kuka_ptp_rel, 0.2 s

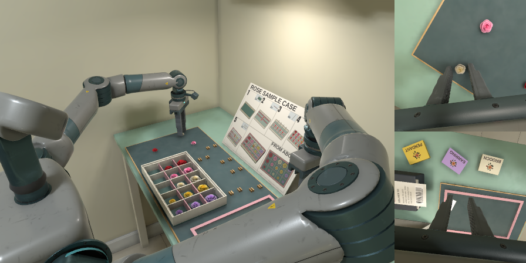R joints 131 36 -126 92 -58 81 -39, 627 -255 173, 0 0 -100, -99 13 0, 34. L joints 106 50 -112 66 -77 85 -39, 702 498 34, 0 0 -100, -80 -60 0, 35. Torso joints 528. Base. Camera 76 -581 727, 48 73 -49, 82 -57 -5

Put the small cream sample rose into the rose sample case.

L: PTP_REL {A1 -0.36, A2 -0.03, A3 0.02, A4 -0.13, A5 -0.03, A6 -0.19, A7 -0.10}
